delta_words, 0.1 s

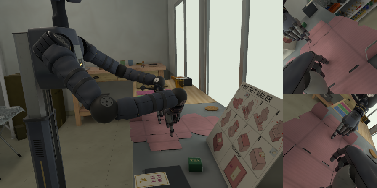R 112 405 977, 0 100 7, -9 -7 99, 47, tips 15 4 124, 15 88 124, 6 43 74, -10 40 66, -22 40 59. L 79 428 1204, 1 100 0, 2 0 100, 66, tips 15 9 124, 15 -101 125, 6 -43 74, -10 -41 66, -21 -39 59. Base. Camera 442, -1 22 97, 100 6 0

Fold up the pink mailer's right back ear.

R right 13 down 3 near 9 tipaway 1 cw 1 close 5t500504493i500496492m500500500r500500499l500500499 L left 1 down 13 away 2 tipaway 0 close 1t500499500i500500500m500500500r500500500l500500500 B500500500
